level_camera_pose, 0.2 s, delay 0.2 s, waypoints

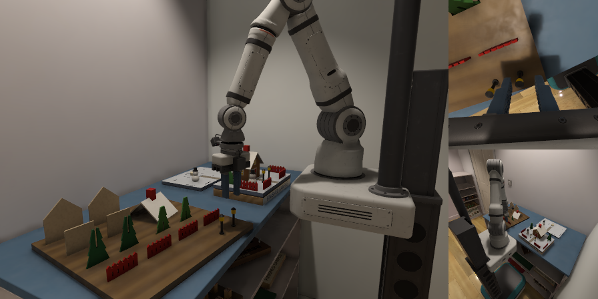R 20 273 806, -1 100 1, 77 0 63, 32. Base. Camera 387, 0 17 98, 100 0 0
R505568451499600501577500563032 B500500500

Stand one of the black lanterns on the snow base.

R506571447500600500577500564032
